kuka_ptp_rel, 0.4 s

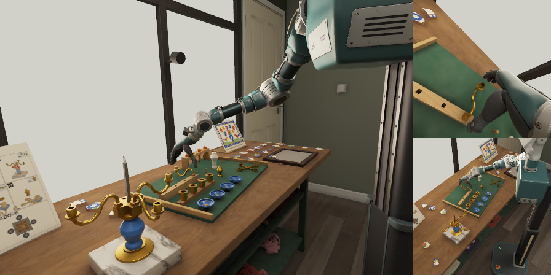R joints 19 53 -39 81 28 -44 49, 546 -395 90, 0 0 -100, 95 -32 0, 96, tips 15 -18 120, 21 111 121, 4 111 122, -12 112 118, -28 110 99. Torso joints 891. Base. Camera 248 553 399, 19 -96 -19, -98 -18 -4

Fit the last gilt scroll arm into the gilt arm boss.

PTP_REL {A1 -0.23, A2 -2.60, A3 -0.26, A4 -4.05, A5 -1.59, A6 2.32, A7 -0.07}
